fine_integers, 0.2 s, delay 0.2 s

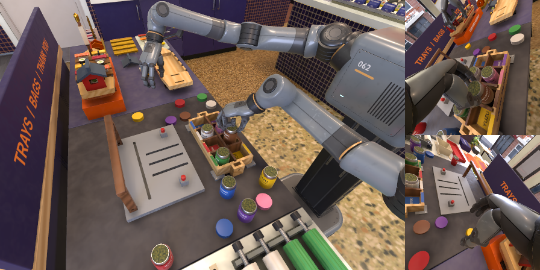R 654 -501 190, 0 1 -100, 72 70 1, 69, tips 17 4 124, 27 89 125, 6 89 124, -13 40 67. L 475 -195 119, 5 0 -100, -70 71 -3, 37, tips 16 -18 123, 26 -72 125, 6 -71 125, -14 -43 57. Base. Camera 791 221 620, -30 -62 -73, -90 43 1
65373,-50096,19014,12213,28929,137,6855,1665,396,12371,2739,8880,12488,560,8922,12444,-1310,4018,6652,47514,-19540,11851,-11720,28703,-315,3710,1610,-1821,12343,2585,-7247,12463,560,-7116,12492,-1352,-4251,5663,0,0,0

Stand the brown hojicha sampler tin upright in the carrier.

65389,-50112,18996,12214,28930,137,6868,1676,396,12364,2729,8919,12484,560,8941,12446,-1312,4018,6663,47571,-19623,8461,-11716,28713,-321,2246,1930,-4412,11742,2488,-5982,12178,560,-5874,12045,-1347,-4247,5727,-4,-1,-2
